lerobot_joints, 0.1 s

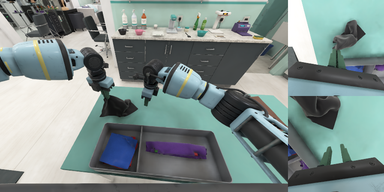R joints 97 11 -74 73 -107 92 -13, 561 -18 908, 1 10 -99, 95 -31 -2, 28. L joints 129 34 -114 89 103 -74 30, 555 197 958, 3 -1 -100, -36 -93 0, 2. Torso joints 436. Base. Head 0 46. Camera 178 0 1348, 70 0 -72, 0 -100 0
{"right_j1.pos": 97.0, "right_j2.pos": 10.8, "right_j3.pos": -73.6, "right_j4.pos": 73.2, "right_j5.pos": -106.9, "right_j6.pos": 92.2, "right_j7.pos": -12.6, "right_grip.pos": 26, "left_j1.pos": 129.2, "left_j2.pos": 33.6, "left_j3.pos": -114.4, "left_j4.pos": 89.4, "left_j5.pos": 102.9, "left_j6.pos": -73.6, "left_j7.pos": 30.1, "left_grip.pos": 2, "t1.pos": 435.9, "forward.pos": 0.0, "left.pos": 0.0, "turn_left.pos": 0.0, "pan.pos": 0.0, "tilt.pos": 45.9}

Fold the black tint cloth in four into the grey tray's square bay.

{"right_j1.pos": 96.7, "right_j2.pos": 7.4, "right_j3.pos": -74.0, "right_j4.pos": 70.1, "right_j5.pos": -108.4, "right_j6.pos": 91.8, "right_j7.pos": -4.4, "right_grip.pos": 26, "left_j1.pos": 128.6, "left_j2.pos": 34.5, "left_j3.pos": -113.9, "left_j4.pos": 89.3, "left_j5.pos": 102.4, "left_j6.pos": -73.8, "left_j7.pos": 24.5, "left_grip.pos": 3, "t1.pos": 435.9, "forward.pos": 0.0, "left.pos": 0.0, "turn_left.pos": 0.0, "pan.pos": -0.1, "tilt.pos": 45.9}
